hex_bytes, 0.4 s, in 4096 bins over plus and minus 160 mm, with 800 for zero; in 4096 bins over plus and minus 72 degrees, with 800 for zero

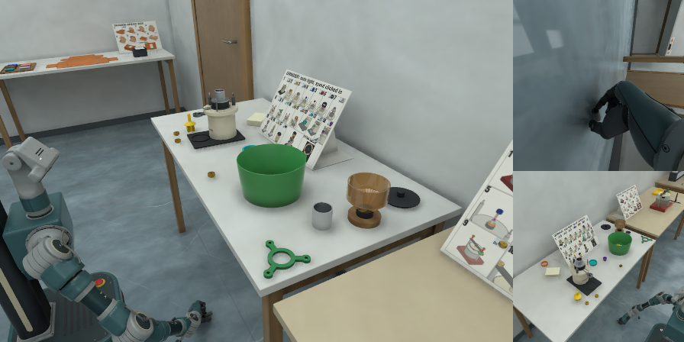R -279 1321 1053, 55 71 44, -64 1 77, 14, tips 14 26 124, 15 66 125, 6 44 70, -10 41 62, -21 40 56. Base. Camera 1333, -2 48 88, 100 4 0

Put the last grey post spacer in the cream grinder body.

7F87F67E6800800800FFF81A9057BB8237107BA8017FE7DF8017FA7E68098057E7800800800
